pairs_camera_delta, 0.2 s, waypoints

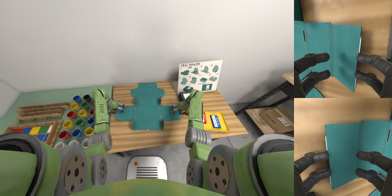R 258 124 865, -31 55 77, -95 -18 -26, 47, tips 18 -32 131, 18 31 131, -18 31 131, -18 -31 131. L -238 114 852, 31 55 78, -95 18 25, 47, tips 18 32 132, 18 -32 131, -18 -32 131, -18 31 131. Base. Head 0 54. Camera 800, 0 -58 -81

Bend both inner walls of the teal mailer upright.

R: position x=-3 y=+1 z=+1 rotation rx=+0.0 ry=-0.3 rz=+1.2 grip=-15 thumb thumb_x=+0 thumb_y=+8 thumb_z=+0 index index_x=+0 index_y=+0 index_z=+0 middle middle_x=+0 middle_y=+0 middle_z=+0 ring ring_x=+0 ring_y=+3 ring_z=+0 | L: position x=+0 y=+6 z=+6 rotation rx=-0.3 ry=+1.3 rz=-0.4 grip=-16 thumb thumb_x=+0 thumb_y=-6 thumb_z=+0 index index_x=+0 index_y=+0 index_z=+0 middle middle_x=+0 middle_y=+0 middle_z=+0 ring ring_x=+0 ring_y=-3 ring_z=-1 | base forward=+0 left=+0 turn_left=+0.0 | head pan=+0.9 tilt=-0.1
